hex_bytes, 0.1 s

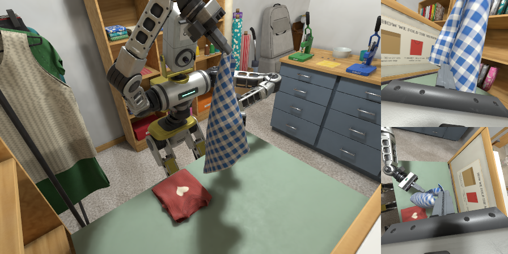R 88 168 605, 64 76 -11, 52 -53 -67, 2. L 122 462 636, -14 -18 -97, -99 0 14, 0. Base. Camera 1523, -4 57 82, 100 7 0

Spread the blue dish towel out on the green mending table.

800800800800800800FFF800800800800800800FFF800800800
